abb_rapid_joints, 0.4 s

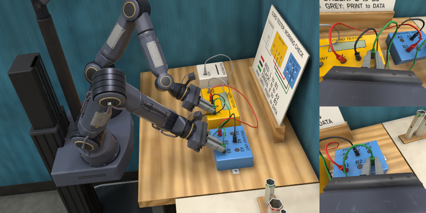R joints 15 27 17 128 37 -44 134, 525 -254 80, 81 -18 -56, -22 -98 0, 11. L joints -24 43 10 117 46 -41 131, 525 -33 80, 80 -22 -56, -26 -97 1, 11. Torso joints 492. Camera 397 -1169 1003, -6 79 -61, 99 -3 -13
T_ROB_R: MoveAbsJ [15.3,26.8,16.9,128.3,37.2,-43.7,133.6], vmax, fine, tool0;
T_ROB_R: g_MoveTo 10.8;
T_ROB_L: MoveAbsJ [-24.0,43.2,10.4,116.8,46.3,-41.5,131.3], vmax, fine, tool0;
T_ROB_L: g_MoveTo 10.8;
Set_torso [492.5];

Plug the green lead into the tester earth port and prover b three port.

T_ROB_R: MoveAbsJ [16.0,28.6,16.7,128.0,35.6,-44.0,134.5], vmax, fine, tool0;
T_ROB_R: g_MoveTo 0.0;
T_ROB_L: MoveAbsJ [-23.4,45.1,10.4,116.6,45.1,-42.1,132.3], vmax, fine, tool0;
T_ROB_L: g_MoveTo 0.0;
Set_torso [491.3];
